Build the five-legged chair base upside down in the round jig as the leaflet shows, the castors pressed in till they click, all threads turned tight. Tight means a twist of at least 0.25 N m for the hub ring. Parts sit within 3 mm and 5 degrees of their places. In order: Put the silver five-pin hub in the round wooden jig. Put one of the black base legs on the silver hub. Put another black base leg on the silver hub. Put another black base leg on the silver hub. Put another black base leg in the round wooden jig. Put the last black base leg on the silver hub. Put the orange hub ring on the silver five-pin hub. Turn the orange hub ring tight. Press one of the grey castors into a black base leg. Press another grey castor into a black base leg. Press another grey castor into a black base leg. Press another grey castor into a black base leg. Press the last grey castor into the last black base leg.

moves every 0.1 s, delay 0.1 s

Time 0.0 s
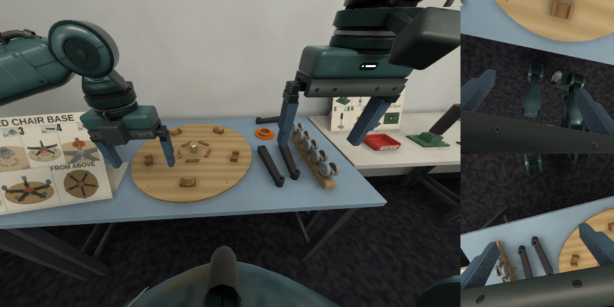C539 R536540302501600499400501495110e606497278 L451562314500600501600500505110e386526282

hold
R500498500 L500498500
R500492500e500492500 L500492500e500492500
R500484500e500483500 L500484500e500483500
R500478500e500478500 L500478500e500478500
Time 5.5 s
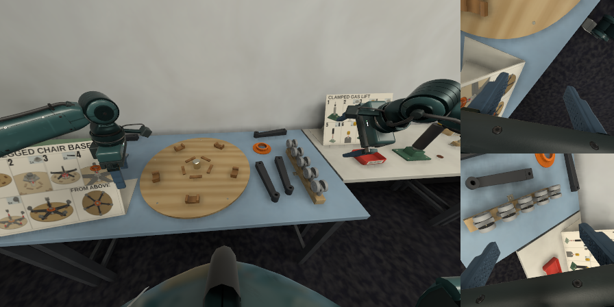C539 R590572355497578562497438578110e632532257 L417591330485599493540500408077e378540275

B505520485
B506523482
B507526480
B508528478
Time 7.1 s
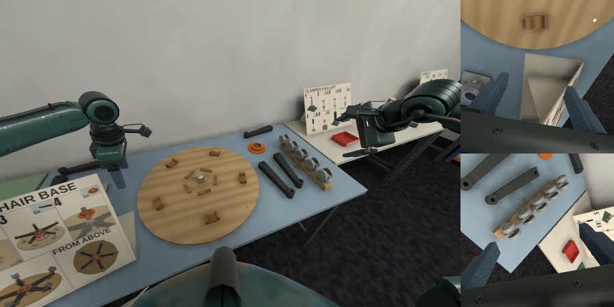C539 R590572355497578562497438578110e632532257 L417591330485599493540500408077e378540275

B510535473
B509533474
B509531476
B508528478
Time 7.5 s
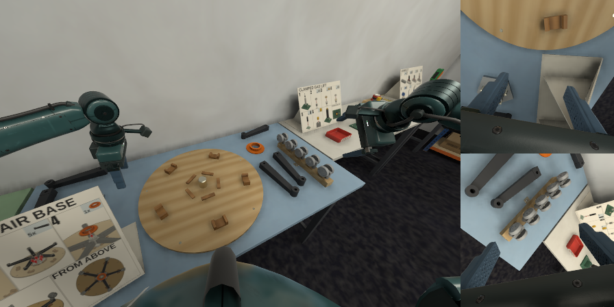C539 R591572355497578562496438578110e631532257 L417591330485599493540500408077e377540277

B507526480
B506524482
B506521484
B505517486
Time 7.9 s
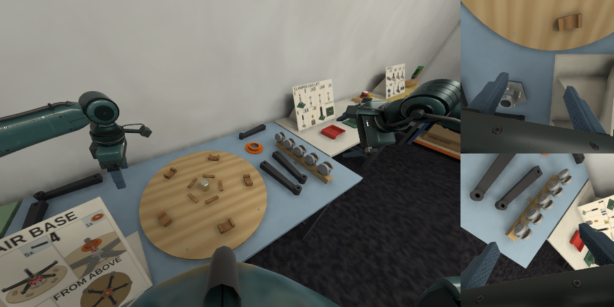C539 R591572355497578562496438578110e631532257 L417591330485599493540500408077e378540276

B504514489
B503511492
B502507494
B501504497
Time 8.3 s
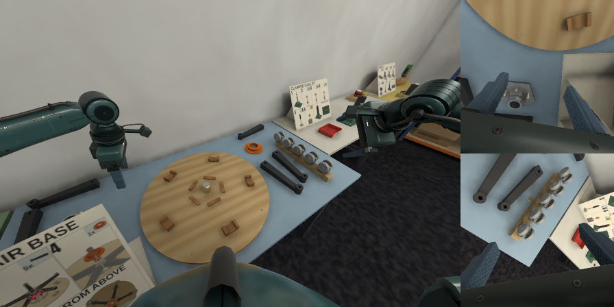C539 R591572355497578562496438578110e632532257 L417591330485599493540500408077e379540276

hold
hold
hold
L487508496500502500500
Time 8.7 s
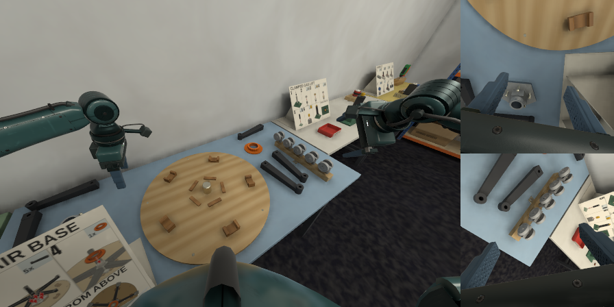C539 R591572355497578562496438578110e632532257 L417591330485599493540500408077e378540275

L472517492500504501500
L462523488500505501500
L458526487500506501500
L457527487500507501500
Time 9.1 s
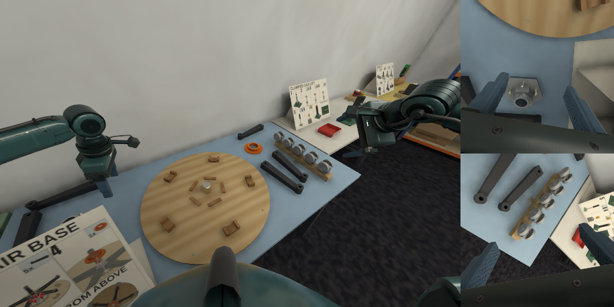C539 R590572355497578562496438578110e632532257 L402600325483598494533500406077e373543265

L456527487499507501500
L456526487499507501500
L457526487500506501500
L457526487501506501500
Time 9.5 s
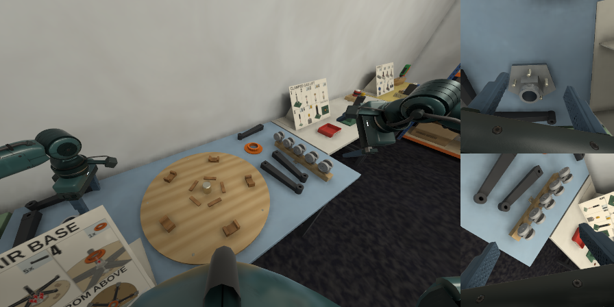C539 R591572355497578562496438578110e632532257 L383612319481598495523500403077e368545253

L457526487500506501500
L459525488500506501500
L464522489500506501500
L473516492500504501500
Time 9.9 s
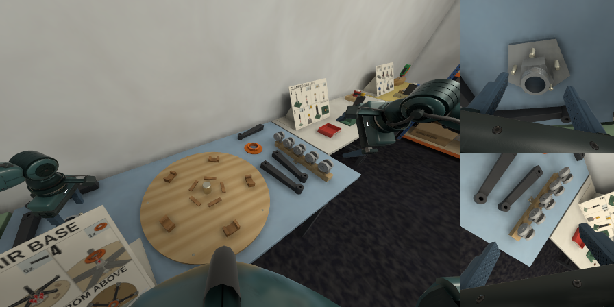C539 R591572355497579562496438578110e632532257 L365623314480598497514500401077e367546245

L482510495501502501500
L492505498501501500500
hold
L500500500
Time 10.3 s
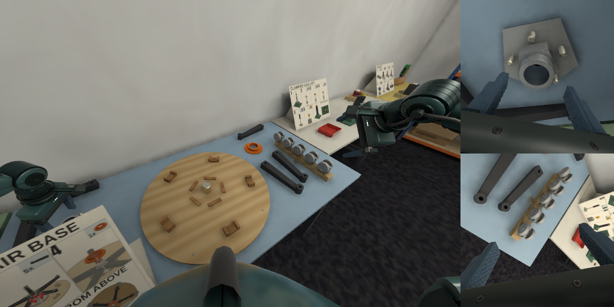C539 R591572355497579562497438578110e632532257 L360626313480598498512500401077e366546244

hold
L500502500500500500491
L500510501
L500518502
L500520502500501501500
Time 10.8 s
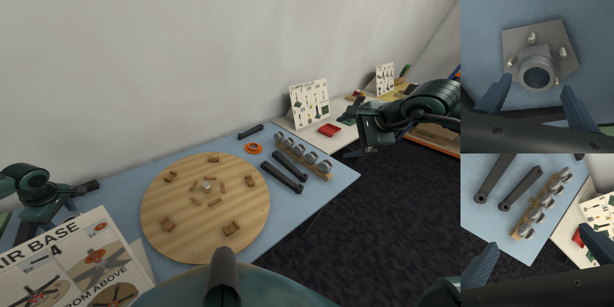C539 R590572355497579562496438578110e632532257 L360630313480598498512500401068e367547245

L500516501
L500509500500500500500e501500506
hold
L501500500
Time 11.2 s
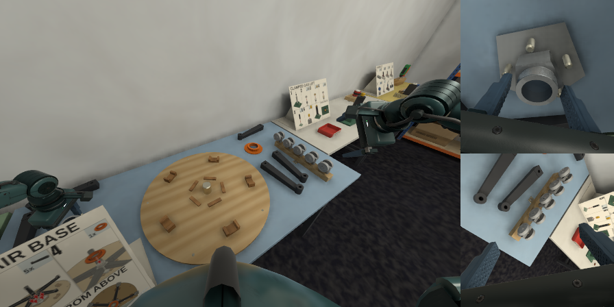C539 R590572355497578562496438578110e632532257 L360635313479598498511500401068e367548248

L501500499500500500460
L500500500500500500460
L500500500500500500460
L500500500500500500460
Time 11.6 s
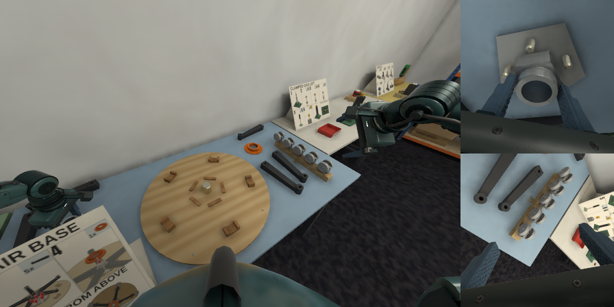C539 R590573355497579562496438578110e632532257 L360635313479598498511500401051e367548247

L500500500500500500460
L500500500500500500490
L500500500500500500490
L500500500500500500490
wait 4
L508486503500498500500
L518473506500495500500
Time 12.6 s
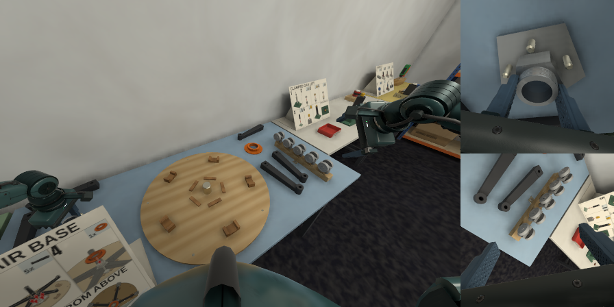C539 R591572355497579562496438578110e632532257 L361634313479598498512500401051e367548247

L533473513500492500500
L545482517500489500500
L551489520500488500500
L552492519500487500500e511503533
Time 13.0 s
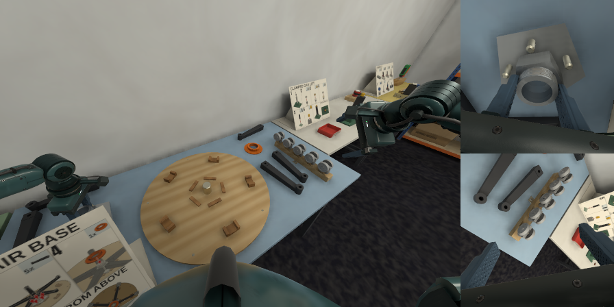C539 R591572355497579562496438578110e632532257 L379625320480598494528500404051e369548255

L553493519500487500500e514501536
L552492519500488500500e516502535
L553493519500488500500e520504537
L552493519500487500500e523504537
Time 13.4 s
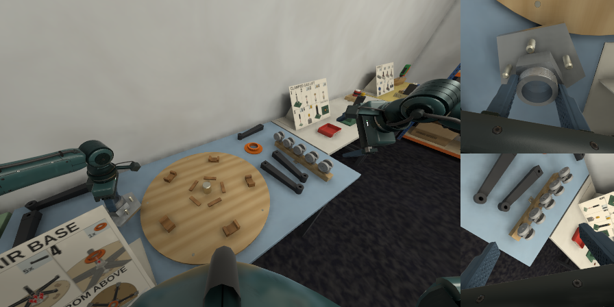C539 R590572355497579562496438578110e632532257 L399622327481598490543500410051e374549267

L553493519501487500500e525505535
L553492519501487500500e528503535
L553493518500488500500
L552493519500488500500
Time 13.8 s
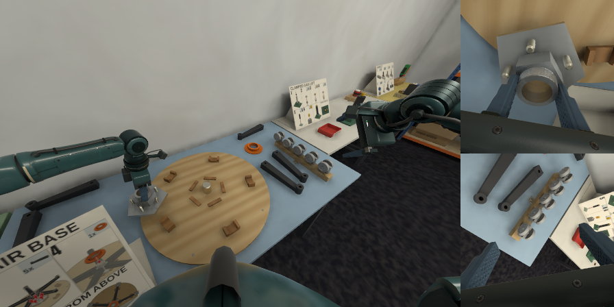C539 R591572355497579562496438578110e632532257 L425619337483598487562500421051e389551287

L553493519501487500500
L553493519501487500500
L553493518500488500500e542501526
L553493519500488500500e545499524
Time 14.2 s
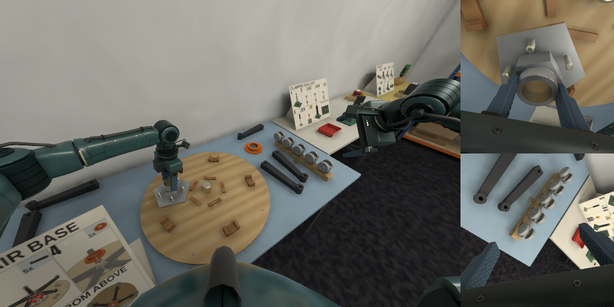C539 R591572355497579562496438578110e632532257 L448617345486598484576500435051e406553299

L552492519501487500500e546498521
L551493518501487500500e548501517
L544498516501490500500e544501512
L533504512500493500500e538503508
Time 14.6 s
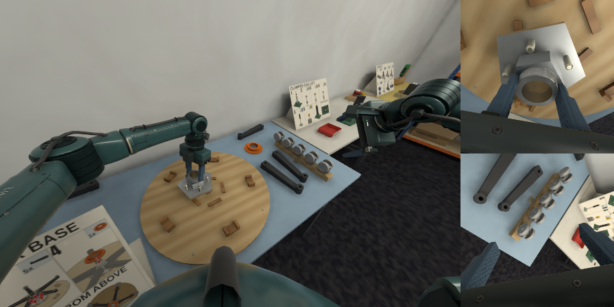C539 R590572355497578562496438578110e632532257 L469615353489598482587500450051e426553307

L518507507500496500500e521504502
L505507502e507505500
L499505500e499501499
hold
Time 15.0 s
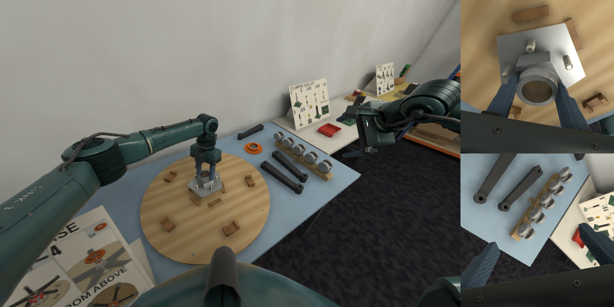C539 R591572355497579562496438578110e632532257 L474619355490598481588500453051e432555308

L500498500500500500500
hold
hold
hold
L500499501
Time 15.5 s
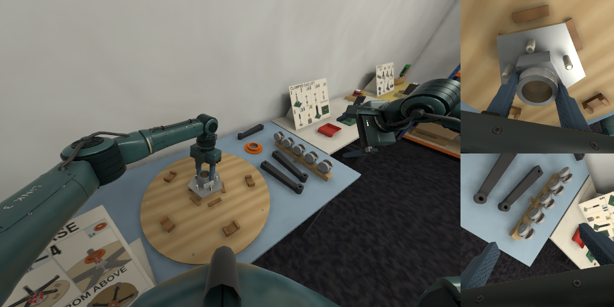C539 R591572355497579562496438578110e632532257 L474618355490598481588500453051e432554308

L500501501500499500500
L500503501
L500503501
L500504500
